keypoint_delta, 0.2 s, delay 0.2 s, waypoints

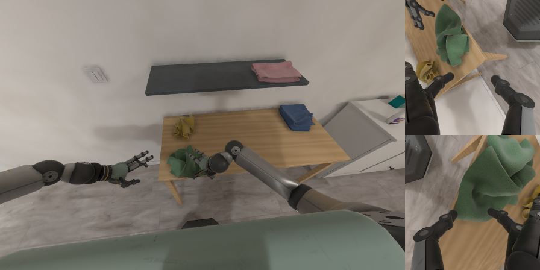R 7 693 311, -25 91 32, -59 -40 70, 56, tips 0 -37 145, 23 102 129, 0 36 146, -23 100 131. L -297 631 256, 51 80 32, -48 57 -66, 69, tips 0 44 145, 23 -103 129, 0 -42 146, -23 -103 129. Base. Head -6 52. Camera 764, 0 79 61, 100 0 0

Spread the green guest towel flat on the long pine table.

R491500520517501478506516476t500500500i500500500m500500500r500504496 L501500501497503497501497503t500500500i500500500m500500500r500501500 B500500500 E500499
